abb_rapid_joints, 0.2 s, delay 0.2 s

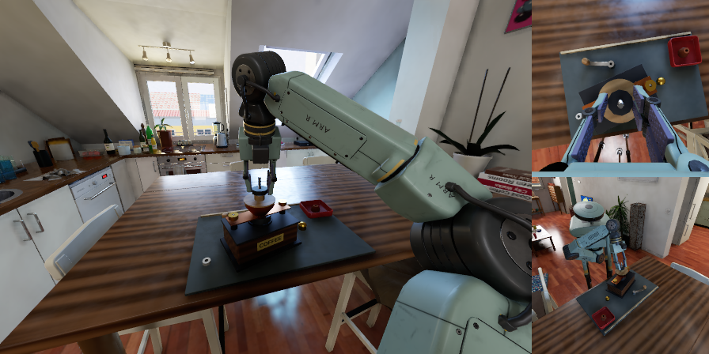R joints 43 124 -51 92 -68 107 47, 655 132 187, 36 11 -93, 31 -95 1, 40. Torso joints 600. Base. Head 13 19. Camera 246 21 352, 92 21 -32, 22 -97 0
MoveAbsJ [42.7,123.5,-51.4,92.4,-67.5,106.5,47.4], vmax, fine, tool0;
g_MoveTo 40.1;
Set_torso [599.5];
Set_base [0.0,0.0,0.0];
Set_head [12.9,18.9];

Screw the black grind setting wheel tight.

MoveAbsJ [39.0,121.2,-49.6,92.2,-71.7,111.2,53.5], vmax, fine, tool0;
g_MoveTo 55.1;
